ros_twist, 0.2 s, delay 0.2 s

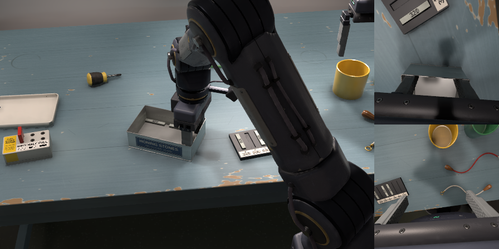R 435 37 1028, 0 0 -100, 0 -100 0, 110. L 373 411 843, 0 0 -100, -93 37 0, 64. Camera -442 435 1557, 77 -1 -64, -3 -100 -2

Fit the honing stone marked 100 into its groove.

right_twist: {linear: {x: 0.000, y: 0.000, z: 0.000}, angular: {x: 0.00, y: 0.00, z: 0.00}}
right_gripper: {position: 0.110}
left_twist: {linear: {x: -0.001, y: 0.000, z: -0.006}, angular: {x: 0.00, y: 0.00, z: 0.00}}
left_gripper: {position: 0.064}
